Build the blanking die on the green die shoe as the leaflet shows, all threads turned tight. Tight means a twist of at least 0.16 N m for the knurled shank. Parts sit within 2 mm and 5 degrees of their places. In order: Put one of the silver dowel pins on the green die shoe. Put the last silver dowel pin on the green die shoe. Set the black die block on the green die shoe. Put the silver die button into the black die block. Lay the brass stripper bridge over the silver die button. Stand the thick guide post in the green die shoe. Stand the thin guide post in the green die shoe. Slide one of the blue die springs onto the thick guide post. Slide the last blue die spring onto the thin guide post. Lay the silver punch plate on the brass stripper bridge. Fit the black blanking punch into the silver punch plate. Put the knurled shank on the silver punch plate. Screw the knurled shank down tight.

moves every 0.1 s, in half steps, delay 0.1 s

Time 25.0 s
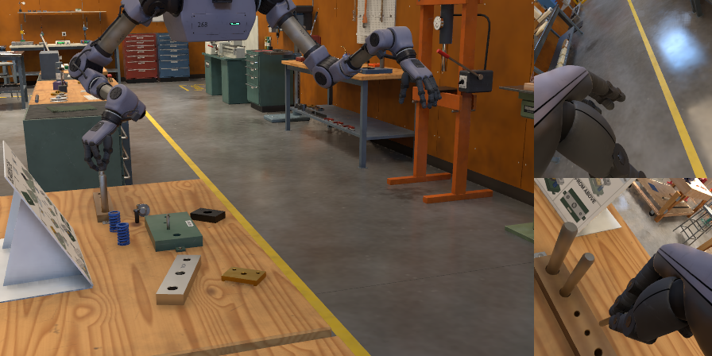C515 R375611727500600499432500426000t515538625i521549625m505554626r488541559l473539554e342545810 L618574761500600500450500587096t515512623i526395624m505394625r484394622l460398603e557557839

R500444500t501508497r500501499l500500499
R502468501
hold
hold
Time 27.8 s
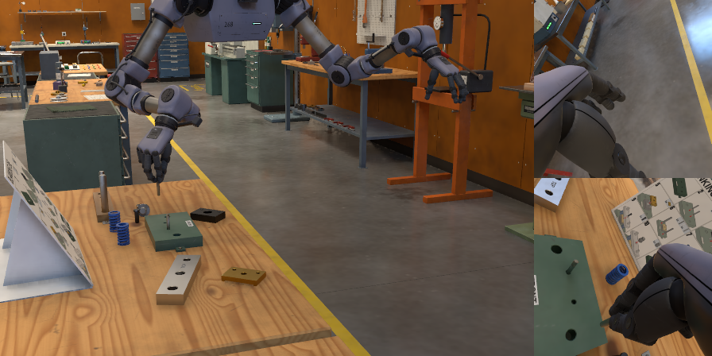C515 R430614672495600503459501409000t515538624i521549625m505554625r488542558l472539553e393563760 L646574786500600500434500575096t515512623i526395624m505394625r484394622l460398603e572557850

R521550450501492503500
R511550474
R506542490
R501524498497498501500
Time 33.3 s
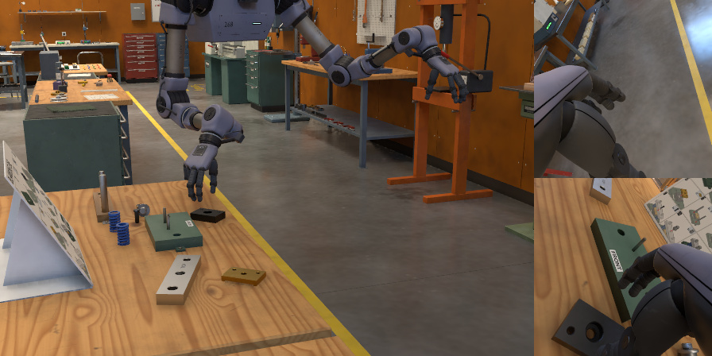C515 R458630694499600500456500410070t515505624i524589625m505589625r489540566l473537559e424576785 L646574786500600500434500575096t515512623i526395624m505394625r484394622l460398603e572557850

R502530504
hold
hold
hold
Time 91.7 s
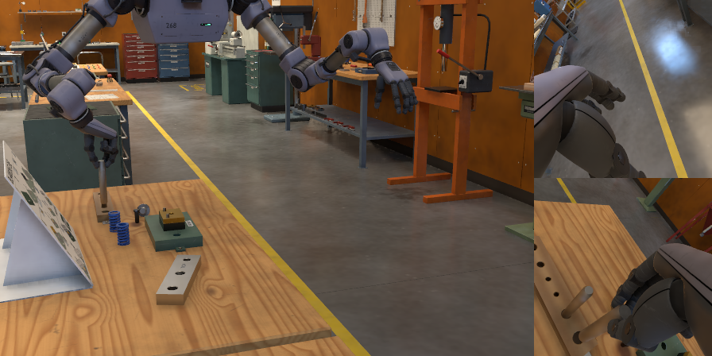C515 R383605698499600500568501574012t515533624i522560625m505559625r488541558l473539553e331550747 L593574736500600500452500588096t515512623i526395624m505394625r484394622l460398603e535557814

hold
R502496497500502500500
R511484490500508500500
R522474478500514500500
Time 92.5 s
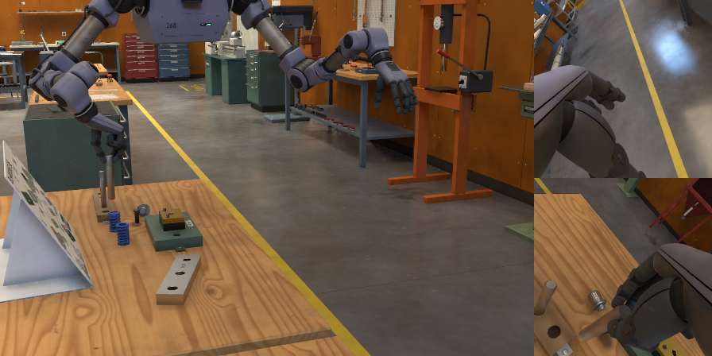C515 R395600687500600501581499558012t515533624i522560625m505559625r488542556l472539551e341554741 L593574736500600500452500588096t515512623i526395624m505394625r484394622l460398603e535557814

R581488423500538500500
R581490423500536500500
R581490423498536499500
R581488423497536501500
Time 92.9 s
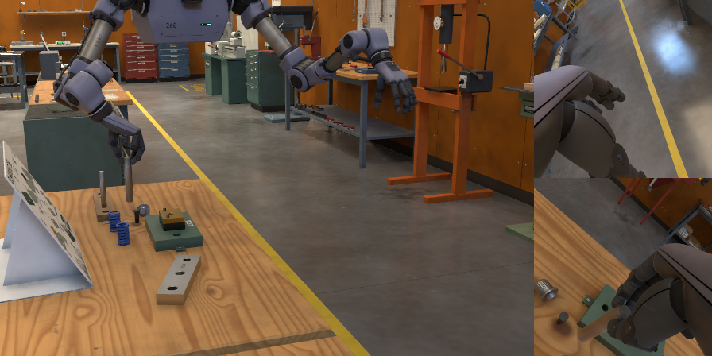C515 R411598671501600502593499536012t515533624i522560625m505559625r488542556l472539551e362560733 L593574736500600500452500588096t515512623i526395624m505394625r484394622l460398603e535557814

R578490423499538502500
R581490423500538500500
R581492423498538499500
R577494425497536501500
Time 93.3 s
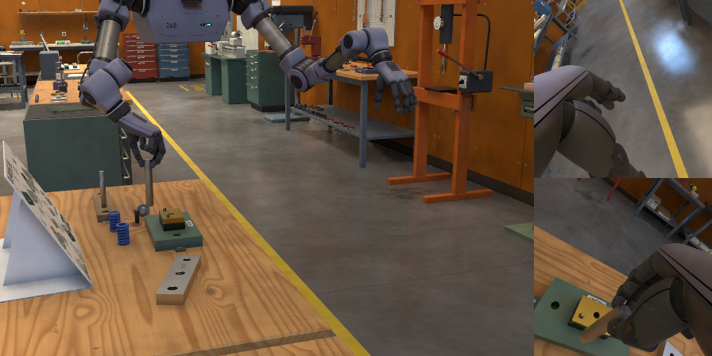C515 R428596656501600502600499510012t515533624i522560625m505559625r488542556l472539551e381558725 L593574736500600500452500588096t515512623i526395624m505394625r484394622l460398603e535557814

R574506428497536501500
R569518432498534499500
R550534451498530499500
R533544468497524501500
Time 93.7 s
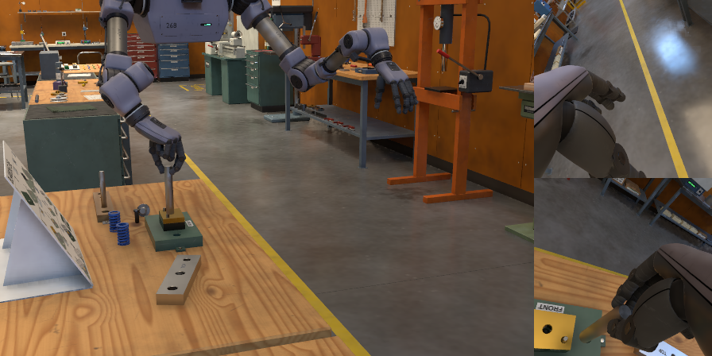C515 R442600643502600503599498486012t515533624i522560625m505559625r488542556l472539551e396553720 L593574736500600500452500588096t515512623i526395624m505394625r484394622l460398603e535557814

R514546485497516501500
R505538491497510501500
R498522496
hold
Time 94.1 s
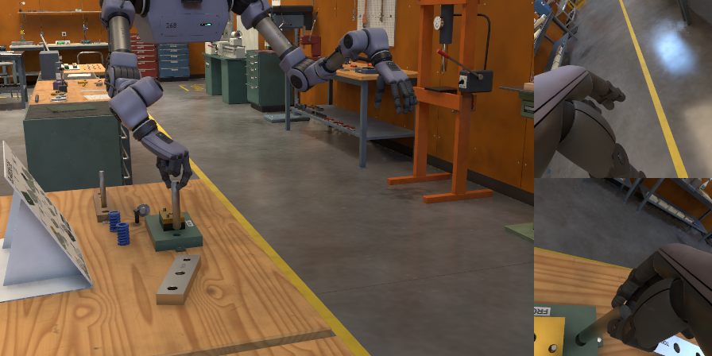C515 R444607641502600502598499478012t515533624i522560625m505559625r488542556l472539551e399552720 L593574736500600500452500588096t515512623i526395624m505394625r484394622l460398603e535557814

hold
hold
R501506498
R499512497
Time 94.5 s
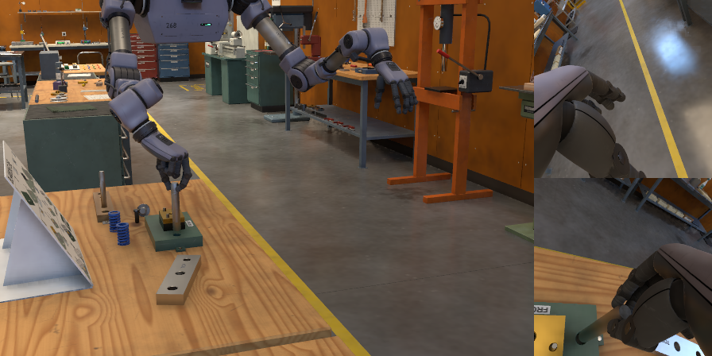C515 R444608641502600501598499478012t515533624i522560625m505559625r488542556l472539551e399552720 L593574736500600500452500588096t515512623i526395624m505394625r484394622l460398603e535557814

R500512500
R498508499
R500508500
R501508498
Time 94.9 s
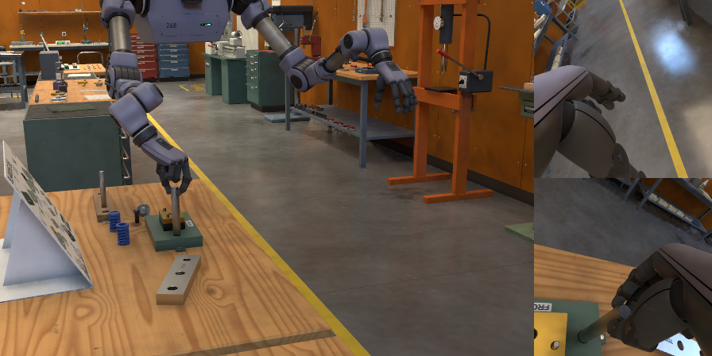C515 R443611641502600501598499478012t515533624i522560625m505559625r488542556l472539551e399552720 L593574736500600500452500588096t515512623i526395624m505394625r484394622l460398603e535557814

R500510500
R500514500
R500520500
R501524498
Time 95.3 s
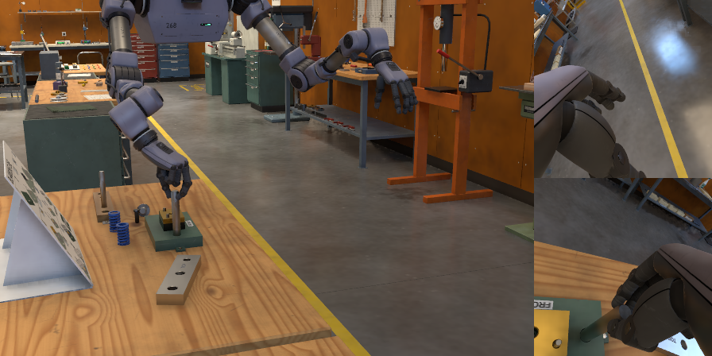C515 R444614641502600501598499478012t515533624i522560625m505559625r488542556l472539551e400551719 L593574736500600500452500588096t515512623i526395624m505394625r484394622l460398603e535557814

R501518498
R499510497
R500504500
hold
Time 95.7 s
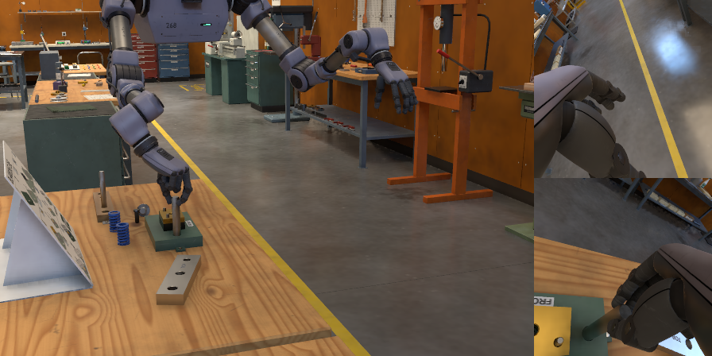C515 R444616640502600501598499478012t515533624i522560625m505559625r488542556l472539551e401550718 L593574736500600500452500588096t515512623i526395624m505394625r484394622l460398603e535557814

R499504502
hold
Rt503517495i499491497m500492497r500501500l500501500
Rt501506499i500497499m500497499
Rt500499500i500501500m500501500r500499500l500499500
Rr500499500l500499500
Ri500501500m500501500
Rt500500499i500501500m500501500
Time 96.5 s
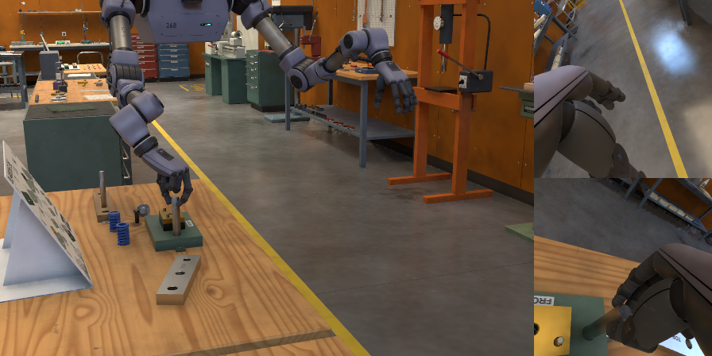C515 R444617641502600501598499478016t515530624i522561626m505561625r488542556l472539551e401550718 L593574736500600500452500588096t515512623i526395624m505394625r484394622l460398603e535557814

R500502500t500498500i500503500m500503500
Rt500493500i501508500m500508500r500499503l500499502
Rt500492500i501508500m500508500r500499505l500499505
Rt500495500r500499505l500498505
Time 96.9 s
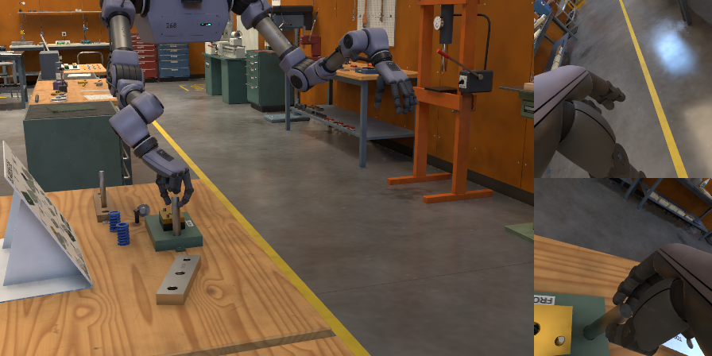C515 R444617641502600501598499478028t515525624i522568626m505568626r488541559l473538553e401550718 L593574736500600500452500588096t515512623i526395624m505394625r484394622l460398603e535557814

Rt500499500i500502500r500499506l500499505
Rr500500505l500500504
Rr500500504
hold
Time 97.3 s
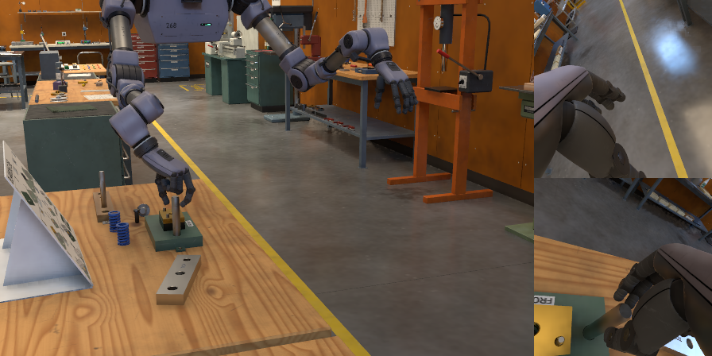C515 R444617641502600501598499478031t515524624i523570626m505570626r489540565l473538559e401550718 L593574736500600500452500588096t515512623i526395624m505394625r484394622l460398603e535557814

R500496500
R500480500
R499464502i500499500m500499500
R491448507500508500500
